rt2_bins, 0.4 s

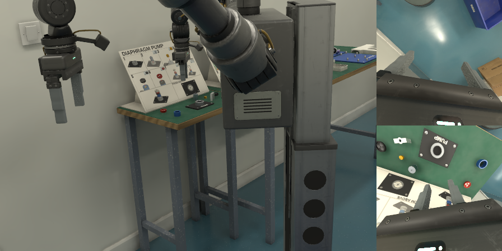R 298 -685 135, 0 0 -100, 12 99 0, 40. L 454 358 315, 0 0 -100, 0 100 0, 110. Base. Camera 134 1213 563, 8 -94 -33, -100 -6 -7

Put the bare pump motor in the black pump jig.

0 106 81 99 128 127 120 163 128 128 128 128 128 128 0 128 128 128
